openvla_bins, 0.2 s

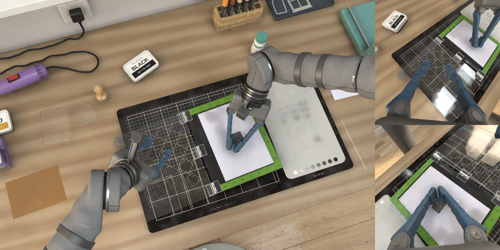R 129 58 1014, -24 80 54, -94 -34 8, 4. L -80 64 949, 34 -27 90, 83 54 -15, 44. Camera 1768, 3 -30 -95

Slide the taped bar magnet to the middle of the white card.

126 124 129 128 128 128 9 128 128 128 128 128 128 90
